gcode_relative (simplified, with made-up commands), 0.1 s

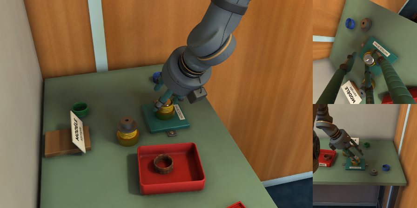R 564 -305 61, 16 -56 -81, -95 14 -29, 53. Camera 761 396 580, -20 -78 -59, -97 25 0

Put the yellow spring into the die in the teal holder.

G91 G1 X0.0 Y0.0 Z0.0 A0.0 B0.0 C0.0 S43.3
